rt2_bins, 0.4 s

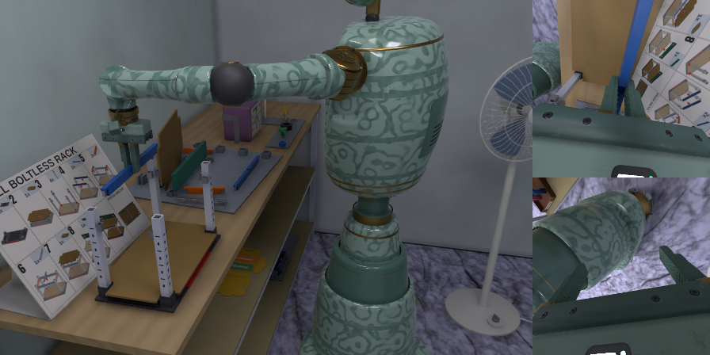R 77 -342 599, 0 49 -87, 1 -87 -49, 110. L 443 568 1077, 0 -1 -100, 96 29 -1, 12. Base. Camera -418 1367 1566, 46 -78 -42, -86 -50 -2

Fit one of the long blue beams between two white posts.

0 128 128 128 128 128 128 0 133 141 123 128 128 128 255 128 128 128
